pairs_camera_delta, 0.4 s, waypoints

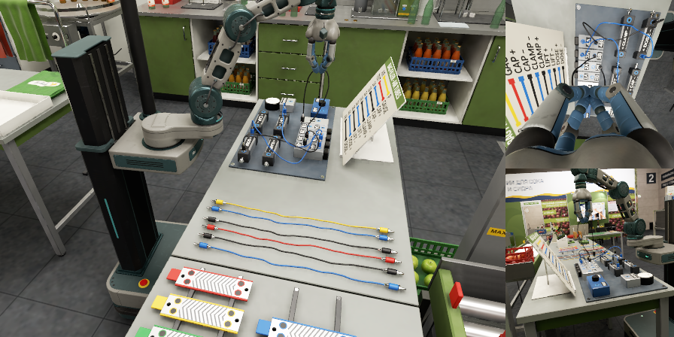R 225 -344 1196, 1 81 58, -58 -47 66, 4, tips 0 -12 159, 11 0 159, 0 12 159, -10 0 160. Base. Camera 1584, -1 -81 -59

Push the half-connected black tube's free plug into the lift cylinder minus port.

position x=+0 y=+0 z=+0 grip=-4 thumb thumb_x=+0 thumb_y=+15 thumb_z=-8 index index_x=-18 index_y=+0 index_z=-10 middle middle_x=+0 middle_y=-19 middle_z=-11 ring ring_x=+20 ring_y=+0 ring_z=-12 | base forward=+0 left=+0 turn_left=+0.0
